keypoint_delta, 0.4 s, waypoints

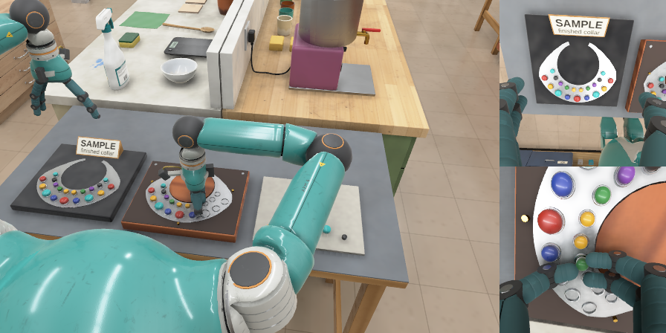R -128 722 646, 0 100 0, -14 0 99, 5, tips 0 -13 130, 12 11 131, -12 7 130. L -454 526 785, 0 100 0, 99 0 -15, 126, tips 0 75 145, 12 -74 147, -12 -74 147. Base. Camera 757, 0 67 74, 100 0 0

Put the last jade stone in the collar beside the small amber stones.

R501500500499501495498501504t500498500i500501500m500501500 L500500500 B500500500
